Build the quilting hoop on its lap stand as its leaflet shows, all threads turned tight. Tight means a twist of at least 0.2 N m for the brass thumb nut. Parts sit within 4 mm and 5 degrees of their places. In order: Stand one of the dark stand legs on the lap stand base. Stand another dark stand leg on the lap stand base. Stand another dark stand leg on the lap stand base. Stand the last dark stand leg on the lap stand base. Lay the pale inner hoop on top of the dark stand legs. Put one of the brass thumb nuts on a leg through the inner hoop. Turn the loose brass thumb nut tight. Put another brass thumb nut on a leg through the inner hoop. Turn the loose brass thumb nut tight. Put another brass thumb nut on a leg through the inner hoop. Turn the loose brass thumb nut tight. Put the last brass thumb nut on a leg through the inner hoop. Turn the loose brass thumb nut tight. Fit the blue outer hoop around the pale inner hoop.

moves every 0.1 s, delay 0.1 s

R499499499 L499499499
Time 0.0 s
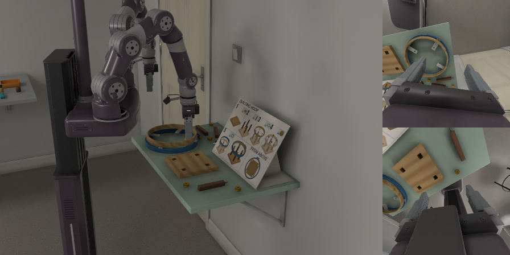C522 R493687704500600500505500400094e467569684 L443676831500600501496499600094e431563792

B502498500
B506492500
B511484500
B517476500
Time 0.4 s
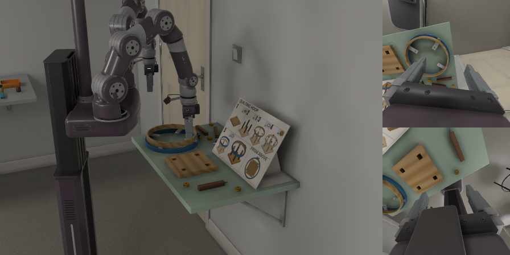C522 R494687702501600499505499400094e468568683 L444676830501600500496500600094e432563791

B523469500
B528462500
B532457500
B536452500
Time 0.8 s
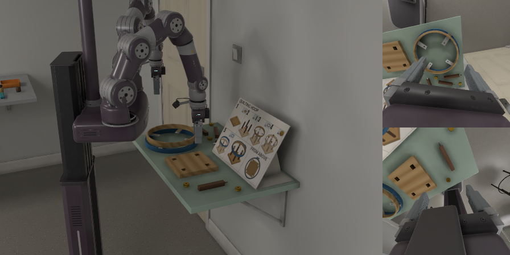C522 R505687688501600500505500400094e477568671 L455676816501600501496500600094e442563779

B539448500
B541444500
B542442500
R500500498 B543442500
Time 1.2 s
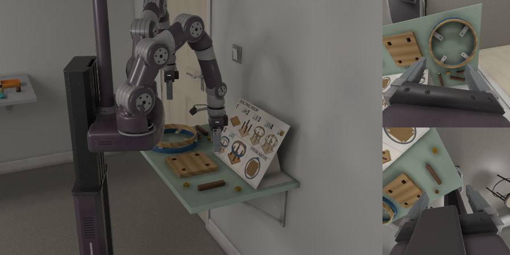C522 R523687667500600500505500400094e494568651 L472676795500600500496500600094e458563759

B542443500
B541444500
B539447500
B536451500
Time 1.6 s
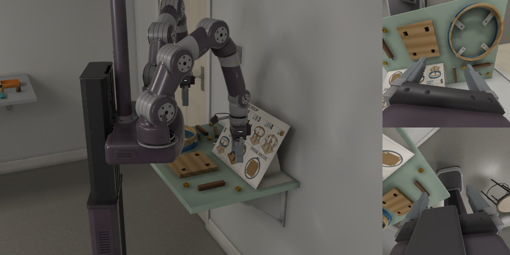C522 R542687644500600500505500400094e513569628 L491676772500600500496500600094e477563736

B532456499
B528462499
B524468500
B518475500
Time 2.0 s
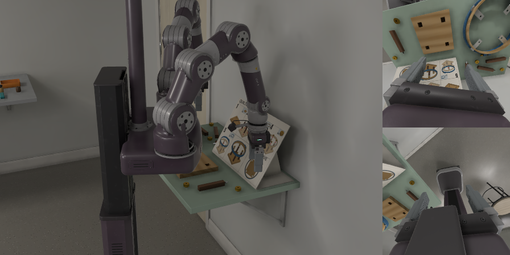C522 R556687627500600500505500400094e527569610 L505676754500600501496499600094e492563717

B512483500
B506492500
hold
hold
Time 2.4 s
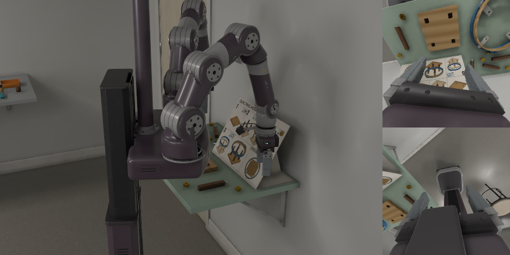C522 R560687621500600500505500400094e533568602 L510676748500600501496499600094e498563710

hold
hold
hold
hold
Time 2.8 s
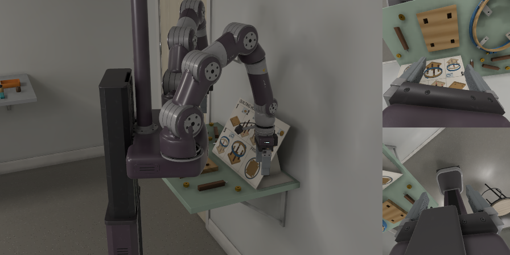C522 R560687622500600500505500400094e533569602 L510676749500600500496500600094e498563710

hold
hold
hold
hold
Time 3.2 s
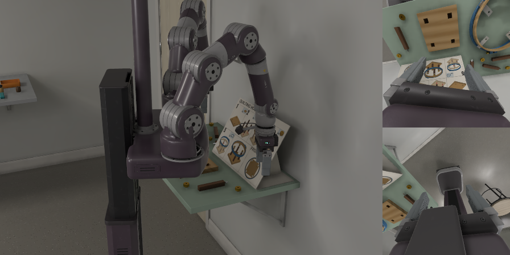C522 R560687621500600500505500400094e533569602 L510676749500600500496500600094e498563710

R495496491 L501503491499500502460
R491493482502501500500 L502508482499501505460
R487488474504502501500 L503515471498502509460
R484484469506503502500 L504520464497502512473
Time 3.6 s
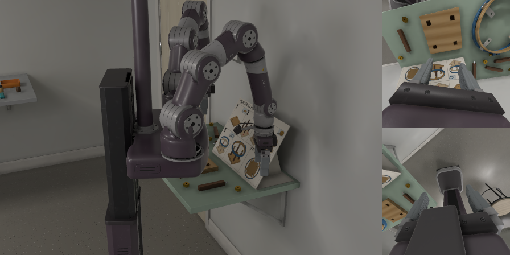C522 R558685617500600502504502400094e532567600 L510679745496600499496501600054e500564710

R483481469507504502500 L505524459496502515500
R483481469508505502500 L506525458497501516500
R481480467509505503500 L506526458497500515500
R480478464509505503500 L505527458498498514500
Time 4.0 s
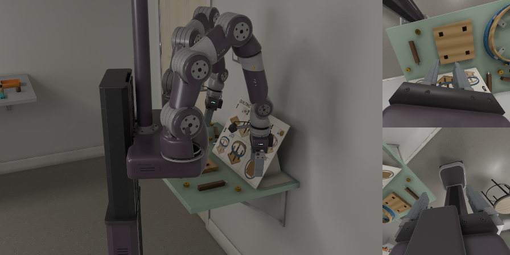C522 R551678604498599513498513401094e526559587 L513689728474596495498505600035e511569709

R478478461509505503500 L505527457498496514500
R477480458509505503500 L505528458499495513500
R476482455508504503500e476488471 L506529458500493512500
R476485453506503502500e480490476 L507530459500490511500
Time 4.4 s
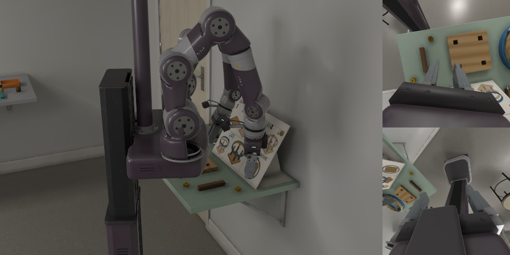C522 R542669588497596527490527404094e514553572 L515701711456589491491506599035e527582706

R476490453504502502500e483493479 L508532461500488511500
R476495452e486497482 L508534463500487510500
R475499451e491498482 L508536467500486508500
R475503450498499501500 L508536472500486507500
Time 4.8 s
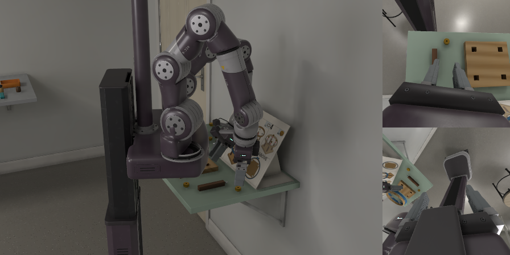C522 R532665568496594533488532406094e505550563 L518715695443581483475502597035e541599700

R475508450496498500500 L506530479500489505500
R475512450493497499500 L504521487500492502500
R475516451491496499500 L503511494
R475520451490495499500
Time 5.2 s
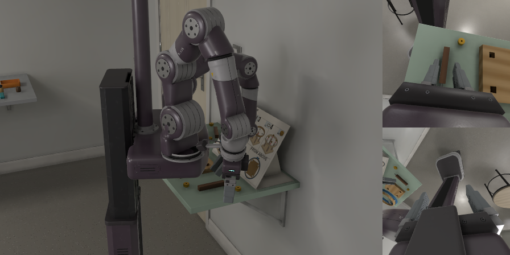C522 R522669548497596528491527404094e503551554 L520726687440576476461499592035e547614698

R475524452489495499500 L500500500
R476527454487494498500 L499500500500500500500
R477529456486494498500
R479528459487494498500
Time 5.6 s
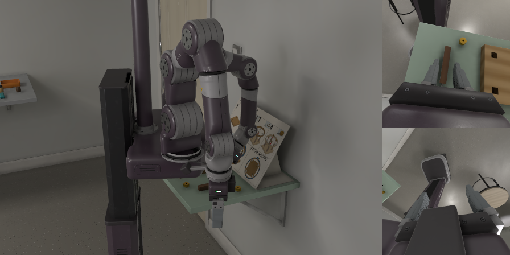C522 R512679529499599513498513401094e503556543 L521727687441577475461500592035e547615698

R483523467490495499500
R487516476492496499500
R492508487
hold
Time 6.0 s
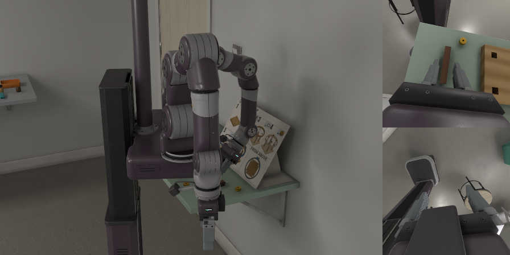C522 R505688517501600501505501400094e500563533 L521727687441577475461500592035e547615698

R499500499
hold
hold
hold
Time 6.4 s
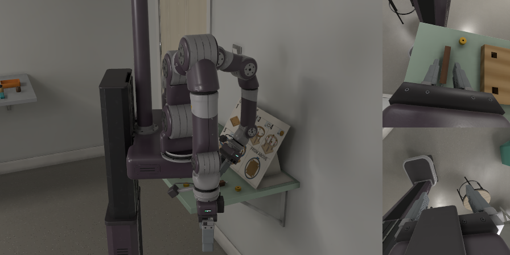C522 R505688517501600500505500400094e500564532 L521727687441577475461500592035e547615698

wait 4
L499499500
hold
hold
hold
L499509501
L498518501
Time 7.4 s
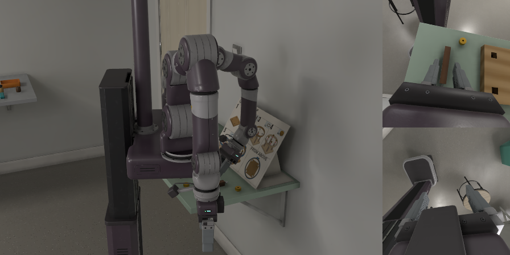C522 R505688516500600500505500400094e500564532 L520727687441577475461500592035e547615698

L498523501500499500500
L499522501
L499518500
L499512500
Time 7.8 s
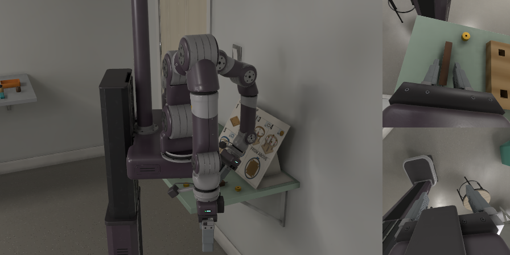C522 R505688516501600500505500400094e500564532 L520735688441576475460500592035e547624699

L500507500
L500503500
hold
hold
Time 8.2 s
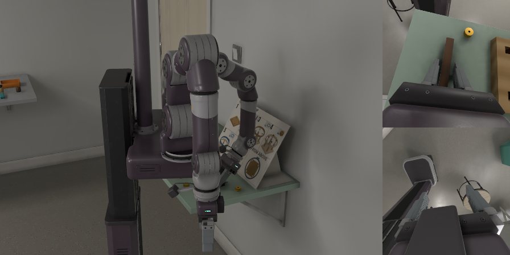C522 R505688516501600500505500400094e500564532 L520739688441577475460500592035e547627699

L499500500500500500465
hold
hold
hold
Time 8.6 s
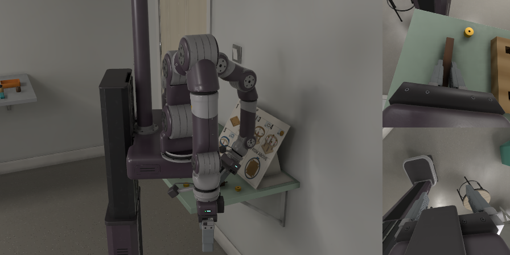C522 R505688516500600500505500400094e500564532 L520739688441577475460499592019e547627699

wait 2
L500494500501500498500
L501488501502500496500
L502482502503501491500
L502479502504501487500
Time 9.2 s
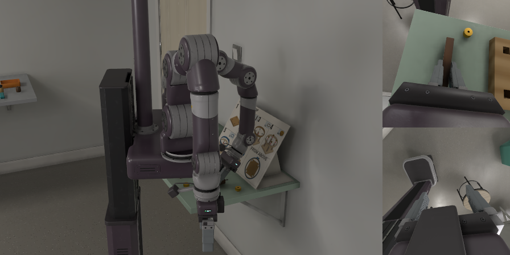C522 R505688516500600500505500400094e500564532 L521736688444580477460499592019e547624699

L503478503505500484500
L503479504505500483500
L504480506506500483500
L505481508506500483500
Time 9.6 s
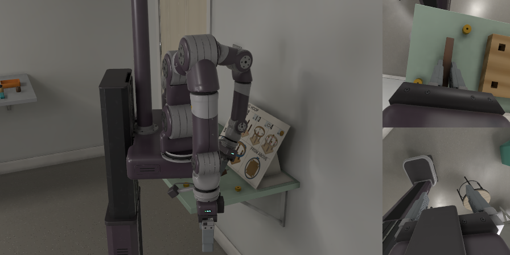C522 R505688516500600500505500400094e500564532 L522728689465592483461502592019e542608699

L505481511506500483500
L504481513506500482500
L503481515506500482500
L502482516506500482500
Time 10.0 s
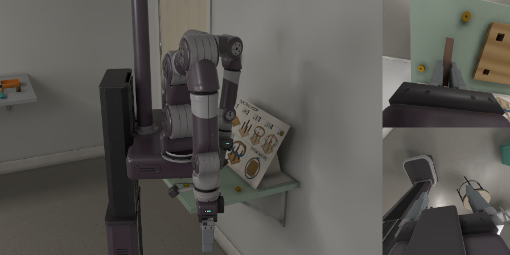C522 R505688516500600500505500400094e500564532 L524720694490599492462504592019e533595700

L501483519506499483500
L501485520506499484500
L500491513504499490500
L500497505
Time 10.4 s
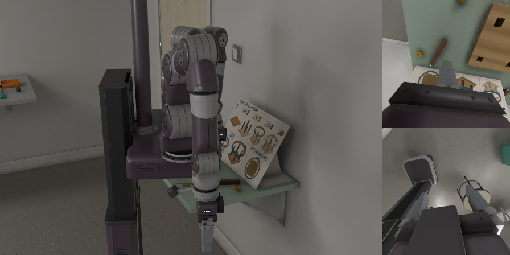C522 R505688516501600500505500400094e500564532 L525713702514599500462505592000e518588703

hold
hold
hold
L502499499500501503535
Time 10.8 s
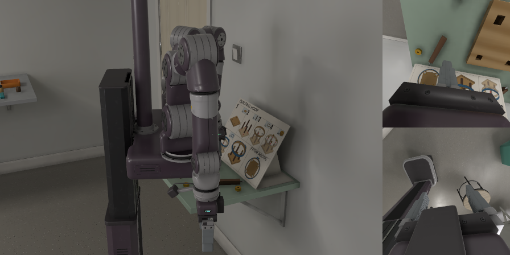C522 R505688516501600500505500400094e500564532 L525713702514599501462505592000e517587703

L504498497499503506500
L508498495498505509500
L511500494498506513500
L512503493498507515500
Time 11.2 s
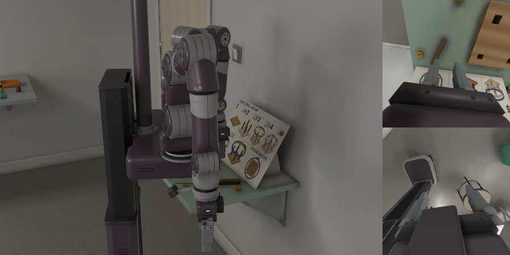C522 R505688516501600500505500400094e500564532 L528713700502600498467502594035e524587699

L512505493498507515500
L510508493497507515500
L510510494497508515500
L508511494497508515500
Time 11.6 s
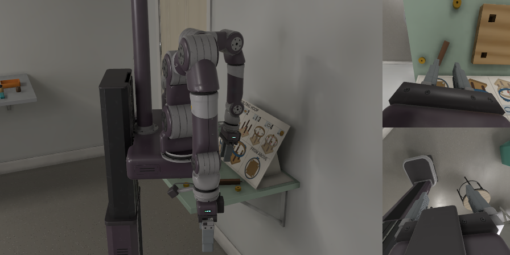C522 R505688516501600500505500400094e500564532 L532715698482598496476500597035e533590696

L508511495498507515500
L507512495498507515500
L505513496498507514500
L503514497497507514500
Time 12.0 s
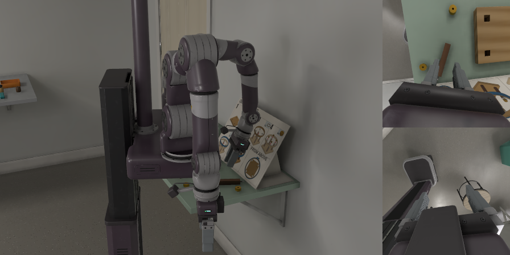C522 R505688516501600500505500400094e500564532 L535720695460592496487499599035e543599692

L502514498498507514500
L501512499498506511500
L499509500499504507500
L499505500
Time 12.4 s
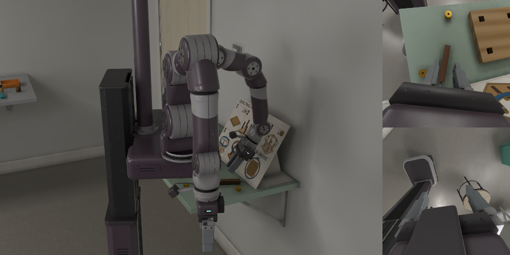C522 R505688516500600500505500400094e500564532 L537726695444583498496500600035e550612689

L499502500500501501500
hold
hold
hold
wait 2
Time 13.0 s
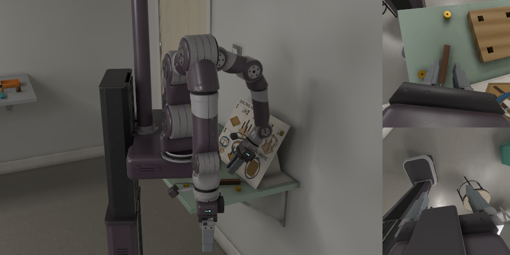C522 R505688516500600500505500400094e500564532 L536727694442582498497500600035e551615689

L499509500
L499519499500499499500
L499524499
L499522499
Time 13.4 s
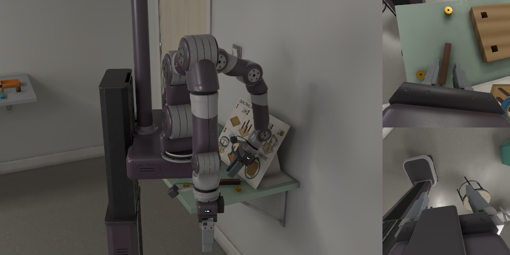C522 R505688516501600500505500400094e500564532 L536733694443582498496500600035e551621689

L499518500
L499513500
L499507500
L499503500
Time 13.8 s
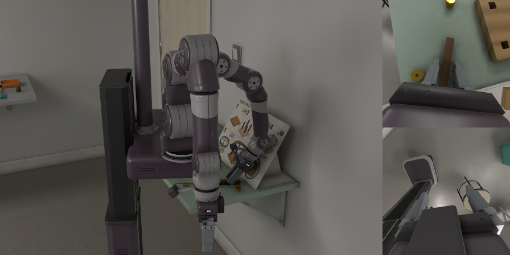C522 R505688516500600500505500400094e500564532 L536739694443582498496500600035e552626689

hold
L500500500
L500499500500500500465
hold
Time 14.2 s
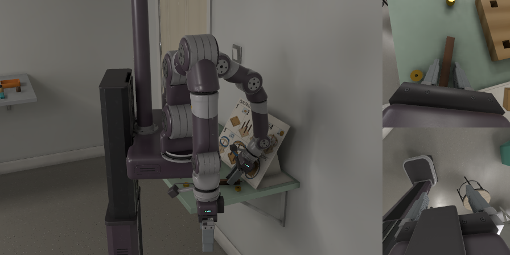C522 R505688516500600500505500400094e500564532 L536739694443582498496500600033e552627689

hold
hold
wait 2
L499492500501500499500
L500483501501499497500
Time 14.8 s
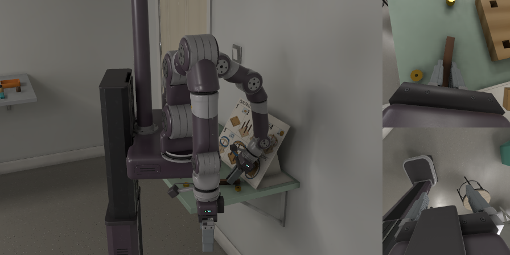C522 R505688516500600500505500400094e500564532 L536739694443582498496500600019e552627689

L500474502501498492500
L501469503502497488500
L500467505503497485500
L500469507503496483500
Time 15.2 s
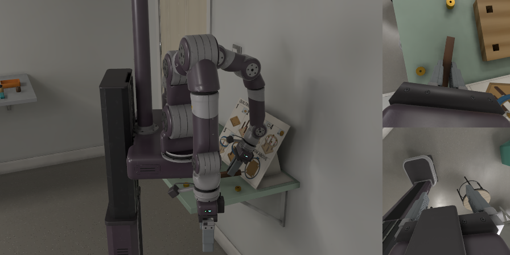C522 R505688516500600500505500400094e500564532 L537728695455589499493498600019e549613690

L499471510503496481500
L497473512503496481500
L495474514503496482500
L494474516504496482500
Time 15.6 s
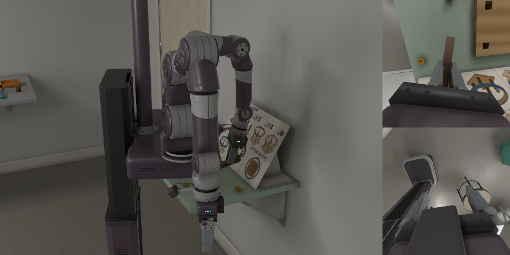C522 R505688516500600500505500400094e500564532 L536717699481598501487496599019e539595693

L492476517504496482500
L490478518504496482500
L488480520504495482500
L486482522505495482500
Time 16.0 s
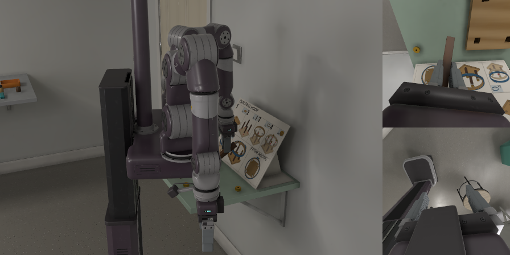C522 R505688516500600500505500400094e500564532 L533707707507600506480496598019e521583694

L484486523505496482500
L483490524505496482500
L482494524505496482500
L481498523505496482500
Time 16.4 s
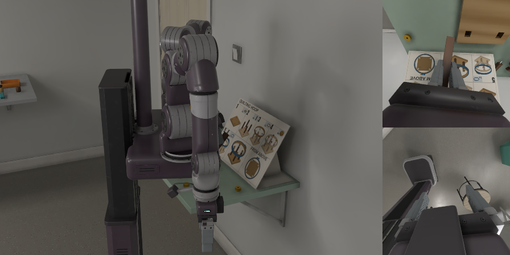C522 R505688516501600500505500400094e500564532 L526702716533593513473496596019e503580697

L481503522505496482500
L482508521505495481500
L483514518505495481500
Re500500499 L485518515506496482500e461542522
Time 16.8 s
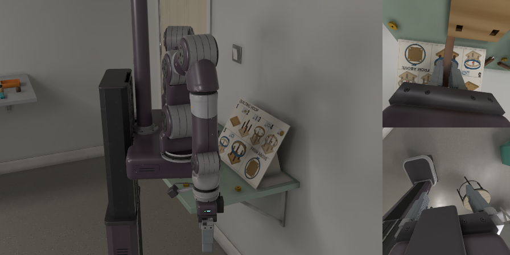C522 R505688516501600500505500400094e500564532 L519704725556580522466498594019e488588706

L489522511506496482500
L493524508505496483500
L496522504504497487500
L499517502503497492500
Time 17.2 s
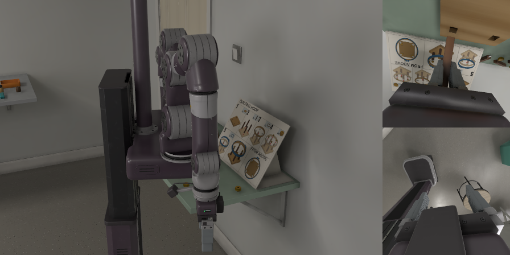C522 R505688517501600500505500400094e500564532 L515713730573562530462500592019e473607714

L500509500502498496500
hold
hold
hold
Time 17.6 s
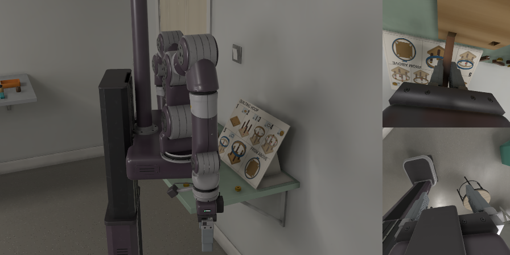C522 R505688517501600500505500400094e500564532 L514716730575557533460500592019e469616714

hold
hold
L501500500
hold
L501500500
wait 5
L500500500
L498502500
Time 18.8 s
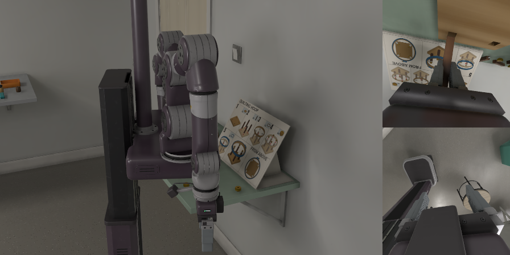C522 R505688517501600500505500400094e500564532 L515717730575557533460500592019e469616714

L497504500500501500500
L498505500
L500505500
L500505500
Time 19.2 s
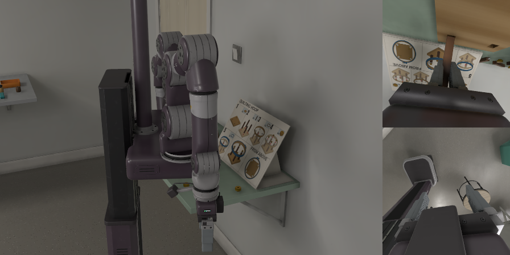C522 R505688517501600500505500400094e500564532 L514718730576557532461500592019e468617715

L500505500
L500506500
L500507500
L500506499500500501500
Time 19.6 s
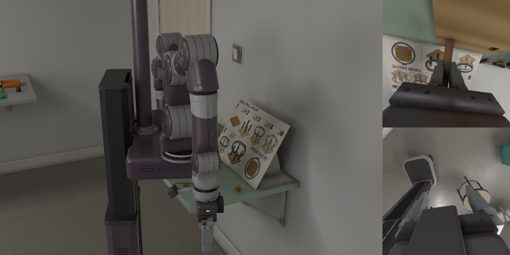C522 R505688517501600500505500400094e500564532 L514721731576556532461500592019e468621715

L500505499
L500505499
L500506499
L500506499
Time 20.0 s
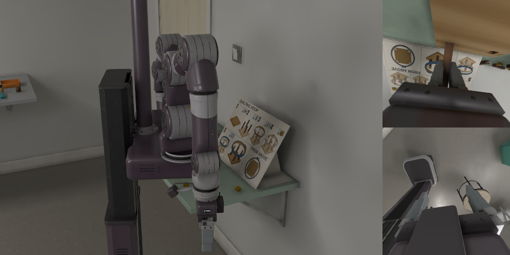C522 R505688517501600500505500400094e500564532 L514723730576556533461500592019e468622715

L500508499
L500508500
hold
hold
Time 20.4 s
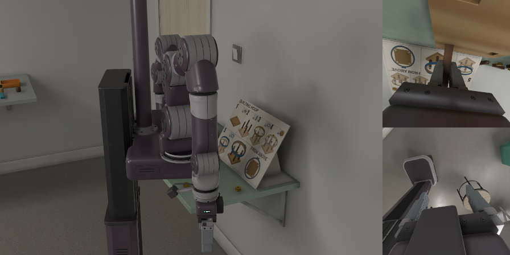C522 R505689516501600500505500400094e500564532 L514724730576555533461500592019e467624715

L501500501500500500500
hold
hold
hold
hold
